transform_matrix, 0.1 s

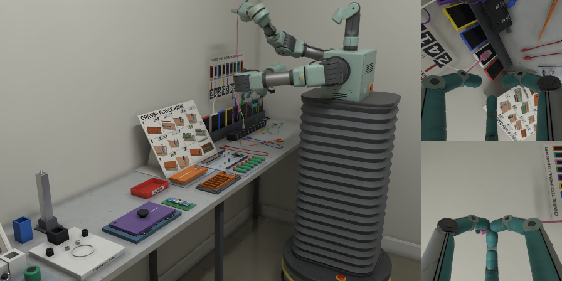R 578 36 704, 77 -64 7, 36 35 -86, 2, tips 0 -13 136, 8 2 133, -5 4 127. L 526 40 253, 73 0 -69, -69 0 -73, 35, tips 0 26 132, 22 -13 133, -22 -13 133. Base. Camera -454 1933 679, 51 -81 -29, -84 -54 0
right matrix: -0.527 0.365 0.767 0.578 -0.688 0.346 -0.638 0.036 -0.498 -0.864 0.068 0.704; gripper: 0.002; thumb: 0.000 -0.013 0.136; index: 0.008 0.002 0.133; middle: -0.005 0.004 0.127
left matrix: 0.005 -0.685 0.728 0.526 -1.000 -0.002 0.004 0.040 -0.002 -0.728 -0.685 0.253; gripper: 0.035; thumb: 0.000 0.026 0.132; index: 0.022 -0.013 0.133; middle: -0.022 -0.013 0.133
base: 0.000 0.000 0.000

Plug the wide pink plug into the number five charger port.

right gripper: 0.000; thumb: 0.000 0.001 0.125; index: -0.007 -0.003 0.122; middle: 0.001 -0.001 0.124
left index: 0.023 -0.013 0.133
